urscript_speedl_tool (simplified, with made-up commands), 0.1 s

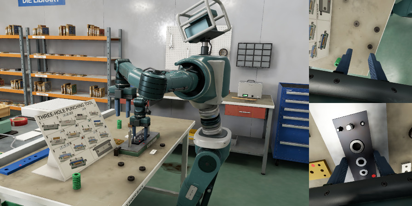R -72 517 1458, 0 100 0, 94 0 -35, 58. L -131 294 1124, 0 100 0, 93 0 -36, 37. Base. Camera 561, 1 21 98, 100 -2 0

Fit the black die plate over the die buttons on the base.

right: speedl(in_tool([0.002, 0.000, 0.010, 0.00, 0.00, 0.00]), a=5)
right: rq_move(144)
left: speedl(in_tool([0.033, -0.002, 0.030, 0.00, 0.00, 0.22]), a=5)
left: rq_move(168)
set_base([0.000, 0.000, 0.00])
